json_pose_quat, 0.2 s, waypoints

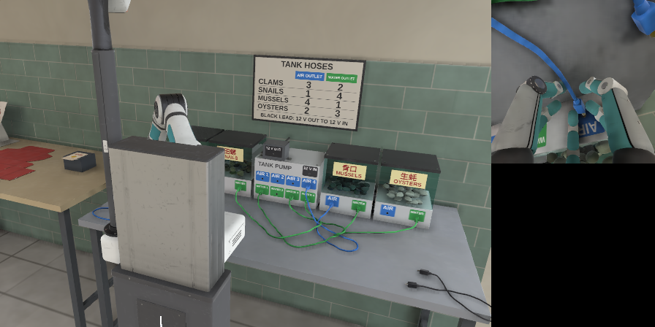R 647 446 35, 45 -3 -89, 87 22 44, 43, tips 0 -30 146, 28 -9 147, 18 24 147, -17 24 147, -27 -9 147. Base. Camera -838 -469 751, 88 32 -34, 35 -94 2
{"arm": {"position": [0.647, 0.446, 0.035], "rotation": [0.191, 0.609, 0.757, 0.136], "gripper": 0.043, "thumb": [0.000, -0.030, 0.146], "index": [0.028, -0.009, 0.147], "middle": [0.018, 0.024, 0.147], "ring": [-0.017, 0.024, 0.147], "little": [-0.027, -0.009, 0.147]}, "base": [0.000, 0.000, 0.000]}

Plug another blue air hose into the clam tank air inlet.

{"arm": {"position": [0.648, 0.446, 0.034], "gripper": 0.026, "thumb": [0.000, -0.020, 0.146], "index": [0.019, -0.006, 0.147], "middle": [0.011, 0.015, 0.147], "ring": [-0.012, 0.015, 0.147], "little": [-0.018, -0.006, 0.147]}, "base": [0.001, 0.000, -0.001]}
